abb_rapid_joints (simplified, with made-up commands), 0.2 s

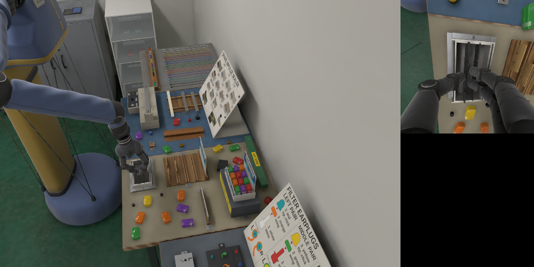R joints 78 72 -120 109 -45 -22 109, 569 -529 48, 15 -2 -99, 97 19 15, 5, tips 0 -15 176, 15 13 178, -15 12 178. Torso joints 919. Base. Camera 889 -1562 1188, -2 74 -67, 100 0 -3
MoveAbsJ [78.5,72.0,-119.7,109.3,-44.6,-21.7,109.4], v10, fine, tool0;
g_MoveTo 5.0;
Set_thumb [0.0,-14.7,176.0];
Set_index [15.2,13.4,178.3];
Set_middle [-15.2,12.0,177.7];
Set_torso [919.0];
Set_base [0.0,0.0,0.0];

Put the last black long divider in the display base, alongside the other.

MoveAbsJ [78.8,72.4,-119.4,109.8,-45.1,-21.7,109.6], v30, fine, tool0;
g_MoveTo 9.1;
Set_thumb [0.0,-17.4,176.8];
Set_index [15.2,15.1,178.1];
Set_middle [-15.2,11.9,177.6];
